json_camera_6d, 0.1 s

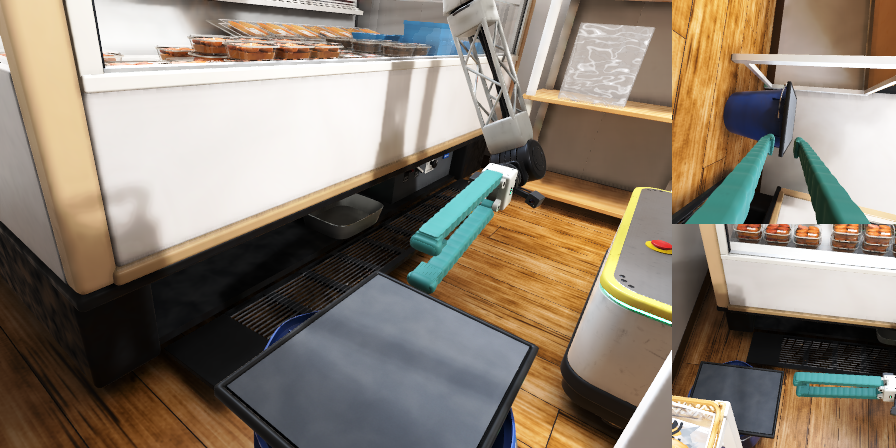R 144 56 639, -63 46 -63, -3 -82 -57, 50. Camera 616, 8 -89 -45
{"arm": {"position": [0.144, 0.056, 0.639], "rotation": [0.779, 0.336, -0.529, -0.032, -0.821, -0.569], "gripper": 0.050}}

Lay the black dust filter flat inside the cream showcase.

{"arm": {"position": [0.142, 0.059, 0.636], "rotation": [0.779, 0.336, -0.530, -0.025, -0.827, -0.561], "gripper": 0.050}}
